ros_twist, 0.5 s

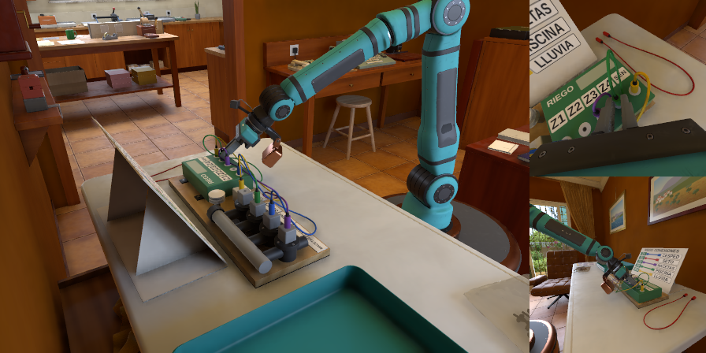R 811 -63 93, 70 -15 -70, -20 -98 0, 12. Camera 980 999 558, -24 -86 -46, -96 27 -1

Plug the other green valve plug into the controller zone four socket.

twist: {linear: {x: -0.001, y: 0.000, z: 0.001}, angular: {x: 0.00, y: 0.00, z: 0.02}}
gripper: {position: 0.027}
